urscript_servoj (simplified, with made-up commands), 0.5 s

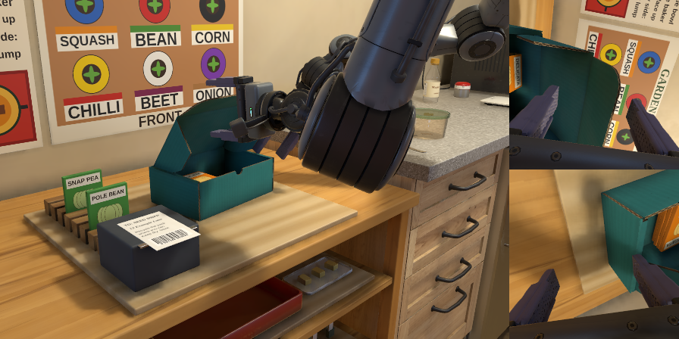R joints 33 29 -51 78 -40 -34 96, 578 -115 89, 43 32 -85, 0 94 35, 94. L joints 10 22 -63 98 59 -19 -74, 536 103 226, 100 0 -10, 10 0 100, 87. Torso joints 778. Base. Camera -111 760 406, 61 -73 -31, -76 -65 1
right: servoj([0.5777, 0.4990, -0.8935, 1.3699, -0.7059, -0.5961, 1.6811])
right: rq_move(0)
left: servoj([0.1701, 0.3851, -1.0922, 1.7114, 1.0239, -0.3238, -1.2980])
left: rq_move(18)
set_torso([0.778])
set_base([0.000, 0.000, 0.0000])

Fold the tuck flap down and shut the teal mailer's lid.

right: servoj([0.5797, 0.4967, -0.8972, 1.3657, -0.7070, -0.6026, 1.6792])
right: rq_move(1)
left: servoj([0.1299, 0.4061, -1.0941, 1.8516, 1.0515, -0.4396, -1.2776])
left: rq_move(1)
set_base([0.000, 0.000, -0.0001])
